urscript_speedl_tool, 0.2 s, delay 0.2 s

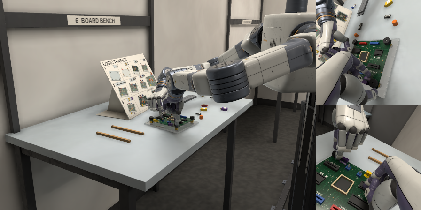R 14 399 1259, 8 93 -37, -51 -28 -81, 0, tips 21 44 80, 17 50 125, 6 43 75, -10 40 66, -22 39 60. L 75 387 1150, 0 100 0, 10 0 -99, 16, tips 15 -25 124, 15 -69 125, 6 -43 74, -10 -40 66, -21 -39 60. Base. Camera 433, 0 27 96, 100 0 0

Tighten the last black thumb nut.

speedl(in_tool([0.000, 0.000, 0.000, 0.00, 0.00, 0.00]), a=5) # right
rq_move(255) # right
set_thumb([0.000, 0.000, 0.000]) # right
set_index([0.000, 0.000, 0.000]) # right
set_middle([0.000, 0.000, 0.000]) # right
set_ring([0.000, 0.000, 0.000]) # right
set_little([0.000, 0.000, 0.000]) # right
speedl(in_tool([0.000, 0.000, 0.000, 0.00, 0.00, 0.00]), a=5) # left
rq_move(217) # left
set_thumb([0.000, -0.015, 0.000]) # left
set_index([0.000, 0.013, 0.000]) # left
set_middle([0.000, 0.000, 0.000]) # left
set_ring([0.000, 0.000, 0.000]) # left
set_little([0.000, 0.000, 0.000]) # left
set_base([0.000, 0.000, 0.00])
